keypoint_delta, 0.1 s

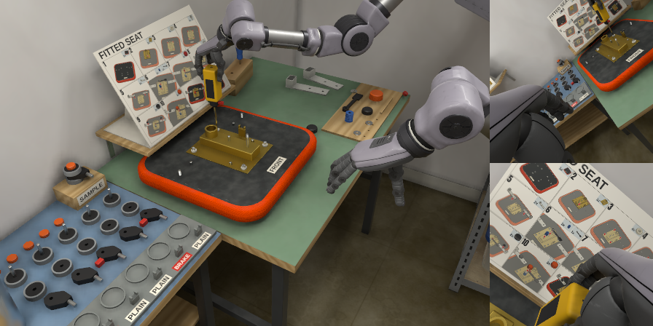R -122 640 1238, 0 100 0, -85 0 52, 35, tips 10 20 124, 23 70 125, 5 72 126, -12 43 56, -28 40 50. L 210 568 631, -4 100 -8, 87 0 -49, 96, tips 15 12 123, 26 -105 124, 5 -106 125, -16 -106 122, -40 -102 103. Base. Camera 893, -2 62 79, 100 3 0

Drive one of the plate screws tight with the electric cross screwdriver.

R501503501488500506514500492t514539485i498480494m500478492r500500500l500500500 L501500500t500500500i500500500m500500500l500500500 B500500500
